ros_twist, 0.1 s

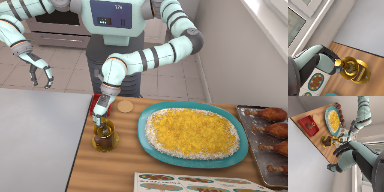R 492 -204 217, 44 -5 -90, 18 98 4, 35, tips 13 16 104, 18 63 106, 4 63 105. L 585 28 151, -1 0 -100, -94 34 1, 18, tips 14 -23 104, 18 -55 106, 3 -53 105. Base. Camera 968 152 728, -66 3 -75, -4 100 7

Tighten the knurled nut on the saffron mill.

right_twist: {linear: {x: 0.000, y: 0.000, z: 0.000}, angular: {x: 0.00, y: 0.00, z: 0.00}}
right_gripper: {position: 0.035}
right_thumb: {thumb_x: 0.000, thumb_y: 0.000, thumb_z: 0.000}
right_index: {index_x: 0.000, index_y: 0.000, index_z: 0.000}
right_middle: {middle_x: 0.000, middle_y: 0.000, middle_z: 0.000}
left_twist: {linear: {x: 0.000, y: 0.000, z: 0.000}, angular: {x: 0.03, y: 0.02, z: -1.93}}
left_gripper: {position: 0.003}
left_thumb: {thumb_x: 0.000, thumb_y: -0.021, thumb_z: -0.009}
left_index: {index_x: -0.002, index_y: 0.010, index_z: -0.010}
left_middle: {middle_x: 0.010, middle_y: 0.011, middle_z: 0.000}
cmd_vel: {linear: {x: 0.000, y: 0.000}, angular: {z: 0.00}}
